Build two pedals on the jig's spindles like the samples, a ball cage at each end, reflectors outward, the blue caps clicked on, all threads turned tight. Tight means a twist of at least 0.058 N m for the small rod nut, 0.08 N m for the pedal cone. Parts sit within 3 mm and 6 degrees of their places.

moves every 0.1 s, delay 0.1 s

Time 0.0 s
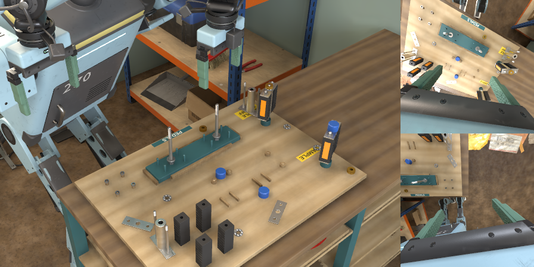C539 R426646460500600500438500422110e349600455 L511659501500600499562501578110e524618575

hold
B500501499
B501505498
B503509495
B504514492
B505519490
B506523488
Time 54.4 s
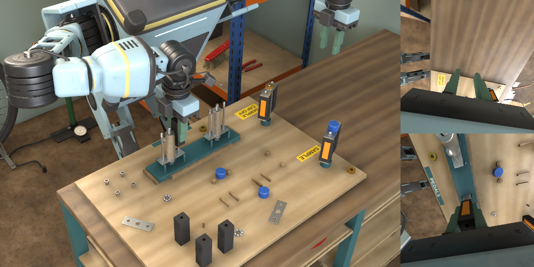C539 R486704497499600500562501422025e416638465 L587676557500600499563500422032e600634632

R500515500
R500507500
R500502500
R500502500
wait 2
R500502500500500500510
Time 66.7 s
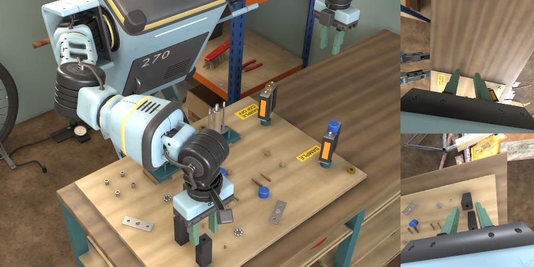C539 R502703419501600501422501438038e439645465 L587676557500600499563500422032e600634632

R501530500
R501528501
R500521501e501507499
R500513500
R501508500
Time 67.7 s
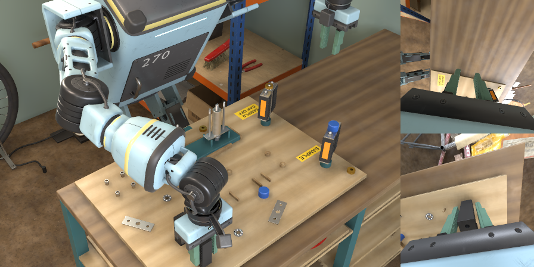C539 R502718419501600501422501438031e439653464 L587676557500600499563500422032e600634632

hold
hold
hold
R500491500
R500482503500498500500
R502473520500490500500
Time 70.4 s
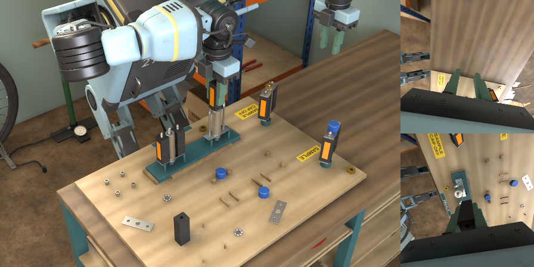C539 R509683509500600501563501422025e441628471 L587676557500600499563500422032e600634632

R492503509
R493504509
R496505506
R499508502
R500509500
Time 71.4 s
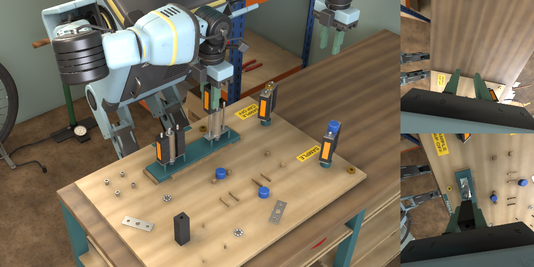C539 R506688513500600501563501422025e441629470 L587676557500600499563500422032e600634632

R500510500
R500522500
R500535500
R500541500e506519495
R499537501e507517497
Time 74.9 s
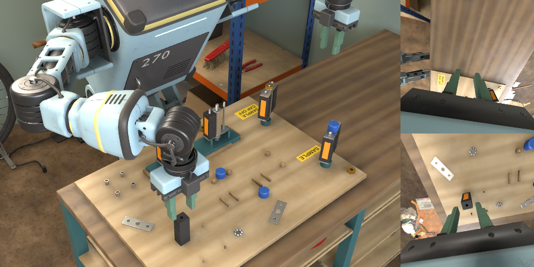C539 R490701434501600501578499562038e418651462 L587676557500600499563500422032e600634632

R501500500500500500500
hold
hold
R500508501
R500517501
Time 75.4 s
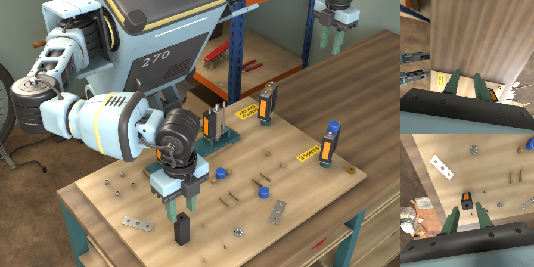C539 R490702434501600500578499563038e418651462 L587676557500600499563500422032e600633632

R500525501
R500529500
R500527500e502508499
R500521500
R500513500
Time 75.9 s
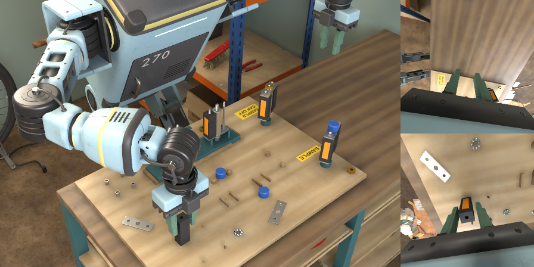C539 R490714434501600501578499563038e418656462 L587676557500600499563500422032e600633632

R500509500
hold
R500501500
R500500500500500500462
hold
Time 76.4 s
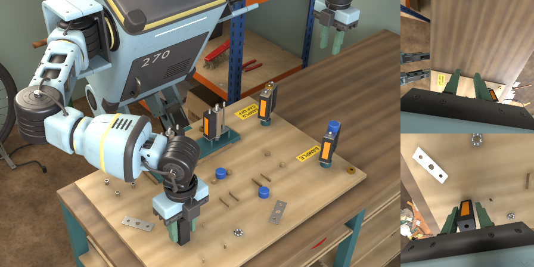C539 R490718434501600500578499563038e418658462 L587676557500600499563500422032e600633632

hold
hold
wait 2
R500493500
R501484503500502500500
R505475515500508500500
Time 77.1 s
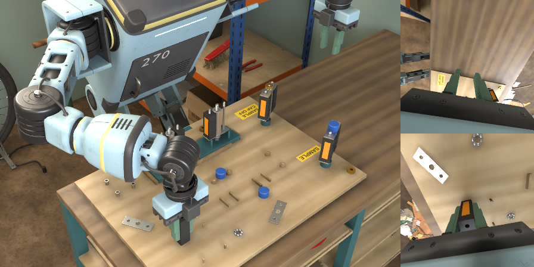C539 R490717434501600501578499563025e418658462 L587676557500600499563500422032e600633632

R511470530500515500500
R514471544500522500500e502484501
R517475552500527500500e507485501
R517479555501528500500e511486501
R518479557501529500500e516486501
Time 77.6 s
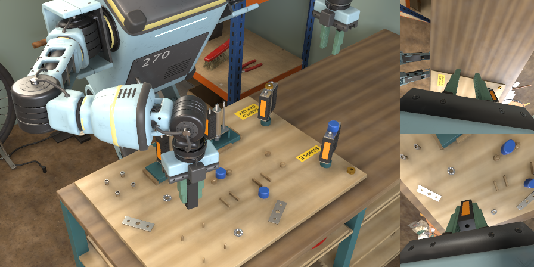C539 R495704451501600500593499536025e418651462 L587676557499600499563500422032e600634632

R517480557501530500500e520484503
R519479557500530500500
R518480556501529500500
R518479556501529500500
R518479556501529500500e533477511
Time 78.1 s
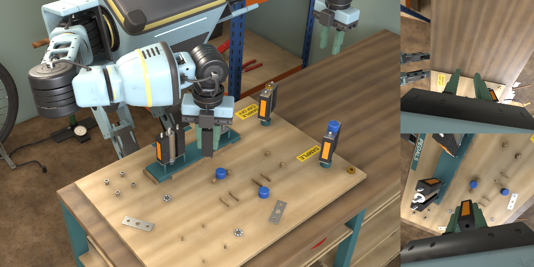C539 R505693482501600500599499483025e429642464 L587676557500600499563500422032e600633632

R518480556500529500500e534474514
R517481554500529500500e534474517
R516483552501528500500
R514488545501524500500
R512494536501519500500
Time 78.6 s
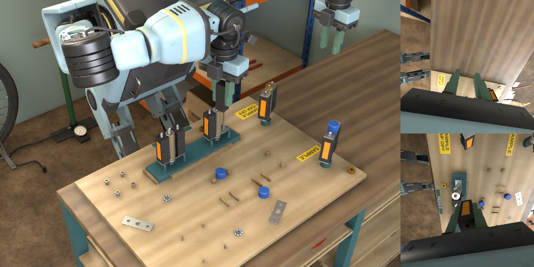C539 R514682511500600500577500436025e447630472 L587676557500600499563500422032e600633632

R508500522500512500500
R504505511500506500500
R501505504
hold
hold
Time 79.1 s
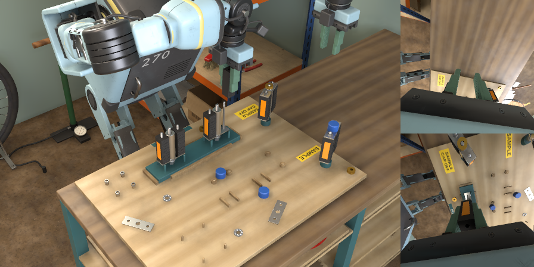C539 R517682522500600500563500422025e455627476 L587676557500600499563500422032e600633632

hold
R497501497
R495503495
R494503495
R494503496e493499497
R496505498e495499498
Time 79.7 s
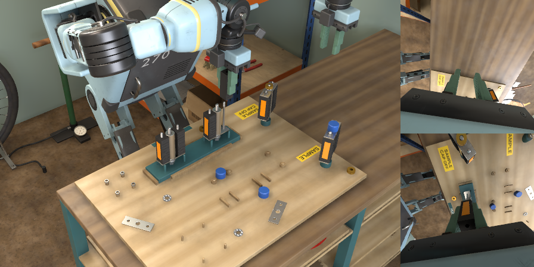C539 R516683521500600500563500422025e454628475 L587676557500600499563500422032e600634632

R499508499
R500509500
R500508500
R500505500
R500502500
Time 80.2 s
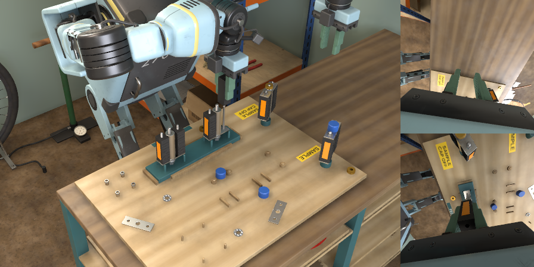C539 R515687520500600500563500422025e453629474 L587676557499600499563500422032e600633632

hold
hold
R500510501
R500522501
R500536500
R500542500e505519495
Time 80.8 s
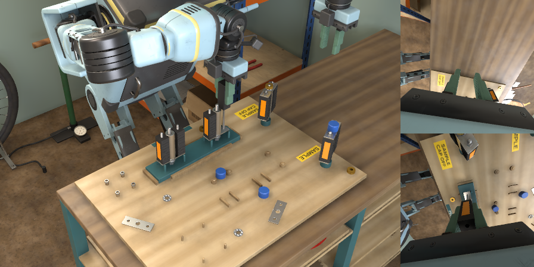C539 R515692520500600500563500422025e454631474 L587676557500600499563500422032e600633632

R500537500e504516496
R500526500e503513497
R500515500e503509499
R500507500e502504500
R500502500
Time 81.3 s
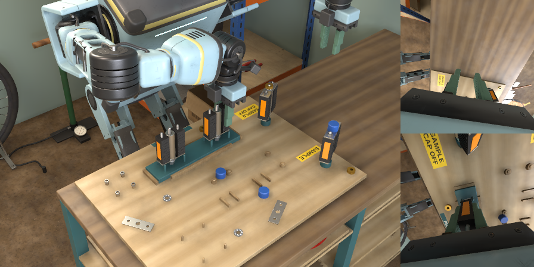C539 R515709520500600500563500422025e456640472 L587676557500600499563500422032e600634632

hold
hold
hold
R500501500501501500510
hold
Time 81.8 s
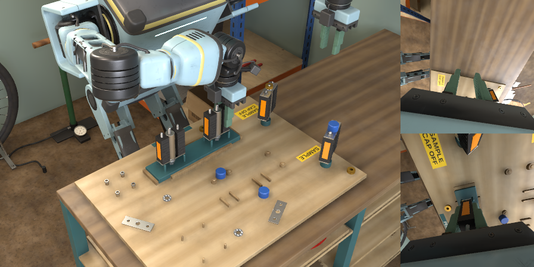C539 R515709520500600500563500422025e456640472 L587676557500600499563500422032e600633632

R500501500500500500500
hold
R500498500
R500490500
R500479500
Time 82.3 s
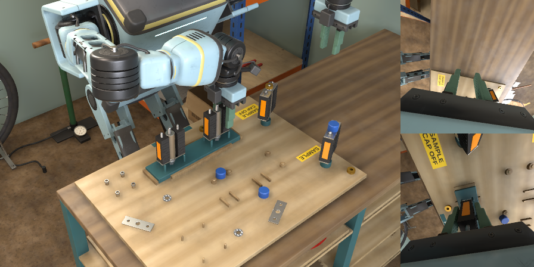C539 R515709520500600500562500422035e456640472 L587676557500600499563500422032e600633632

R499464499e492479503
R497454495500502500500e486475502
R486457478500509500500e471480496
R473471460500516500500e453489488
R464489448500520500500e443501484
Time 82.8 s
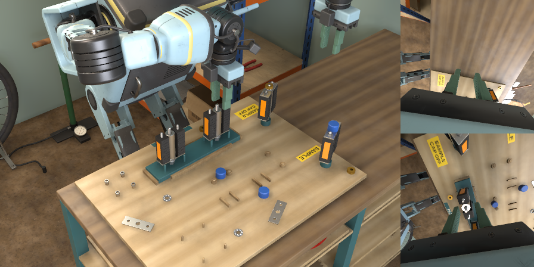C539 R511689514500600500555500417035e449630472 L587676557499600499563500422032e600633632

R463503445500521500500e443509486
R463513445500521501500e444514489
R463516445500521501500e446516493
R463518447500521500500
R464520447500521500500
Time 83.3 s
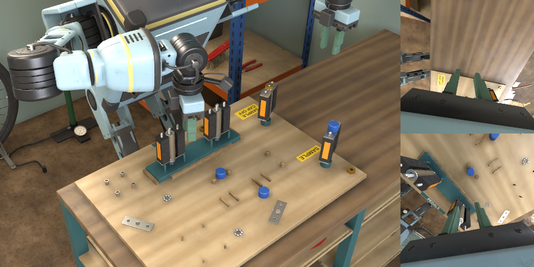C539 R491693485500600501520501402035e419635465 L587676557499600499563500422032e600634632

R464522447500521500500
R464523448500521500500e463516505
R464524448499521501500
R467524451499519501500
R472525460500516500500
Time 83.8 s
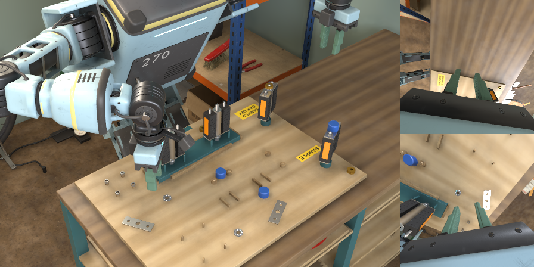C539 R472705457501600501481501402035e397645467 L587676557500600499563500422032e600633632

R479525470499512500500
R488521482499507500500
R496515493
R500508498
hold
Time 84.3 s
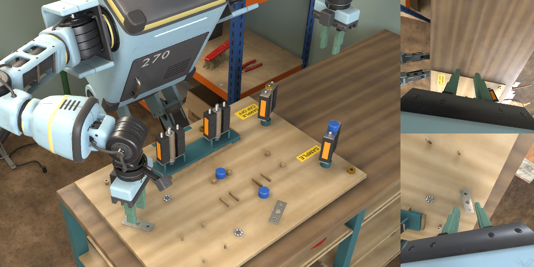C539 R464716446501600501466501406035e390652468 L587676557500600499563500422032e600633632

hold
hold
R500506500
R500512500e502501498
R500516500e503501499
R500514500
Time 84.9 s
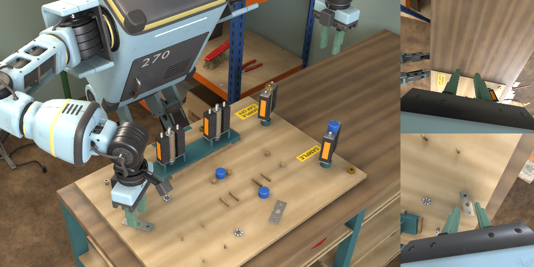C539 R464719446501600500466501406035e391652468 L587676557500600499563500422032e600633632

R500512501
R500508500
R500503500
hold
R500500500500500500465
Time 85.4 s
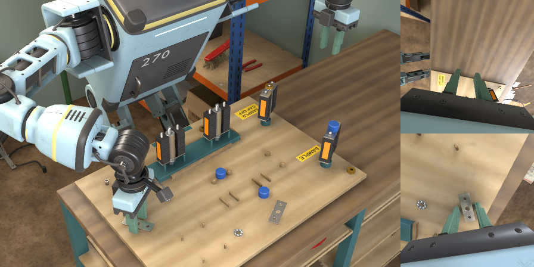C539 R464723446501600500466501406035e392653468 L587676557500600499563500422032e600633632

hold
hold
hold
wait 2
R501492503500499500500
R504482508500496500500
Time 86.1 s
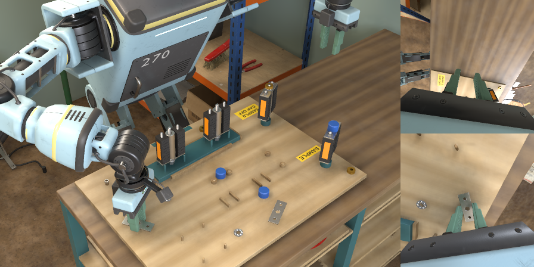C539 R464723446501600500466501406023e392653468 L587676557500600499563500422032e600633632

R511470520500488500500
R518463532500479500500
R522459541500474500500e513482498
R524460545500472500500e519480497
R524460546500471500500e523479497
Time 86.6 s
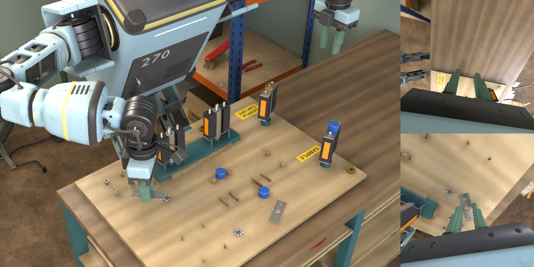C539 R471708458501600500493500400023e394648467 L587676557500600499563500422032e600633632

R524460547501470500500e526477498
R524462546501471501500e529478498
R523464544501473500500e530478500
R520471538501476500500e528481501
R517479532500479500500e525484502
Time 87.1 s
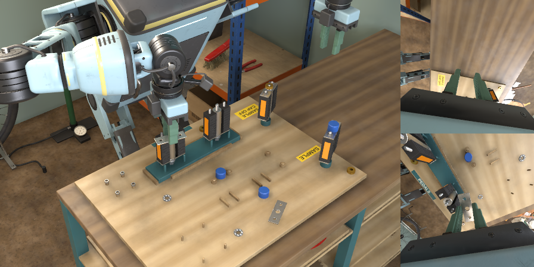C539 R483687483500600500544500410023e408636466 L587676557500600499563500422032e600633632

R512491522500486500500
R507500512501493500500
R502504505501497500500
R500502501
hold
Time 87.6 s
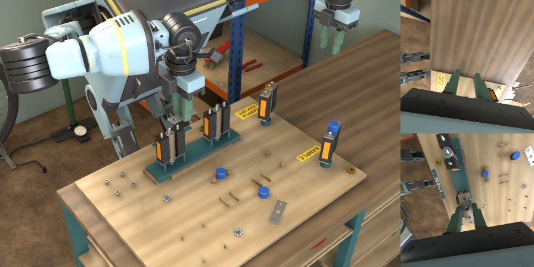C539 R489683493500600501564501423023e416632467 L587676557500600499563500422032e600634632

hold
R490503499
R481507499500500499500
R480512500
R486515501
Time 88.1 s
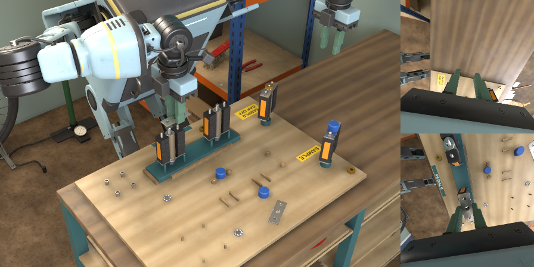C539 R484685493501600501564500423023e412633467 L587676557499600499563500422032e600634632

R493514501
R498510500
R500508500
R500507500
R500507500
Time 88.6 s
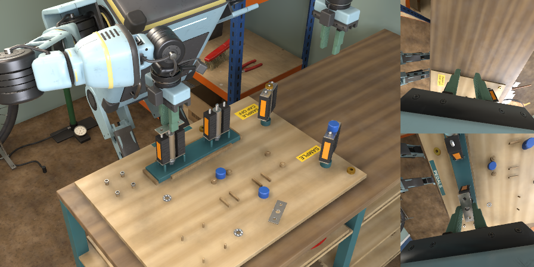C539 R481691493501600501564500423023e408637466 L587676557500600499563500422032e600634632

R500506500
R500504500
hold
hold
hold
R500503500e501497501
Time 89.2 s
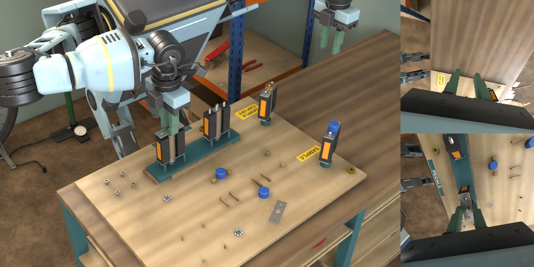C539 R481693493501600501564500423023e408639466 L587676557500600499563500422032e600634632

R500506500
R500506500
R500504500
R500502500
hold
